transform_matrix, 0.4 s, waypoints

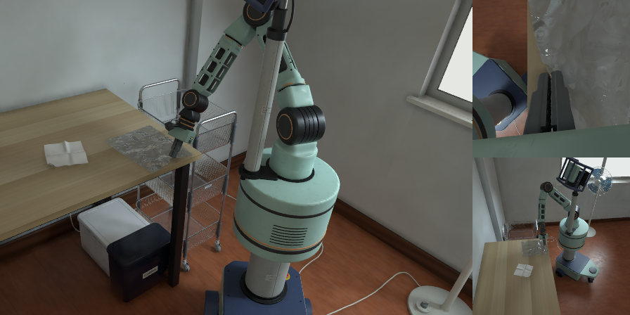R 101 420 739, -43 29 -86, 56 83 0, 2. Camera -1249 315 1636, 84 -8 -53, -1 -99 13
matrix: -0.708 0.563 -0.427 0.101 0.484 0.827 0.286 0.420 0.514 -0.004 -0.858 0.739; gripper: 0.002

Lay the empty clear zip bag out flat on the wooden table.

matrix: -0.659 0.644 -0.390 0.132 0.554 0.765 0.327 0.459 0.509 -0.001 -0.861 0.738; gripper: 0.000
